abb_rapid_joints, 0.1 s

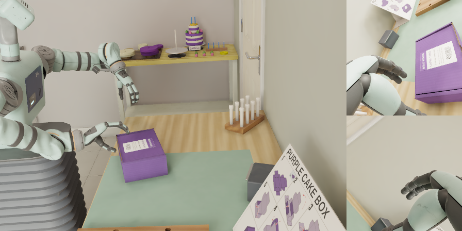R joints 39 110 -66 138 -45 -51 159, 448 -308 1008, 72 25 -65, 62 20 76, 60, tips 12 3 105, 18 75 105, 3 76 106. L joints 70 46 -43 122 93 -98 66, 447 39 1014, 0 -1 -100, -70 71 -1, 64, tips 13 -1 105, 18 -78 105, 3 -78 106. Torso joints 231. Base. Camera 630 -1367 1533, -1 92 -40, 100 -3 -8
T_ROB_R: MoveAbsJ [38.9,109.6,-66.5,138.4,-45.0,-51.2,159.3], vmax, fine, tool0;
T_ROB_R: g_MoveTo 60.5;
T_ROB_R: Set_thumb [12.5,2.6,104.6];
T_ROB_R: Set_index [18.0,75.4,105.4];
T_ROB_R: Set_middle [3.3,75.9,105.6];
T_ROB_L: MoveAbsJ [69.9,46.0,-43.3,121.9,93.3,-98.3,65.9], vmax, fine, tool0;
T_ROB_L: g_MoveTo 64.0;
T_ROB_L: Set_thumb [13.0,-1.1,105.0];
T_ROB_L: Set_index [17.6,-77.8,105.5];
T_ROB_L: Set_middle [3.0,-77.6,105.6];
Set_torso [230.5];
Set_base [0.0,0.0,0.0];

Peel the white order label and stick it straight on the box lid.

T_ROB_R: MoveAbsJ [39.1,110.4,-66.3,139.2,-42.0,-52.9,158.2], vmax, fine, tool0;
T_ROB_R: g_MoveTo 60.4;
T_ROB_R: Set_thumb [12.6,2.6,104.5];
T_ROB_R: Set_index [17.9,75.2,105.3];
T_ROB_R: Set_middle [3.3,76.1,105.6];
T_ROB_L: MoveAbsJ [70.3,47.5,-42.8,122.7,94.9,-98.5,66.0], vmax, fine, tool0;
T_ROB_L: g_MoveTo 64.2;
T_ROB_L: Set_index [17.5,-77.2,105.4];
T_ROB_L: Set_middle [3.0,-77.2,105.6];
Set_base [0.1,0.0,0.0];
